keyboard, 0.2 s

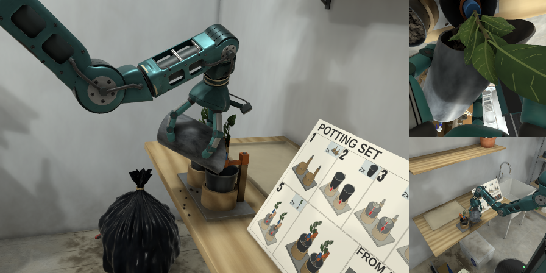R -4 311 863, -29 95 -12, -36 -22 -91, 102, tips 0 -74 150, 47 27 153, -44 25 153. Base. Camera 1367, 2 32 95, 100 -7 0

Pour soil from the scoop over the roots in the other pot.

> x15
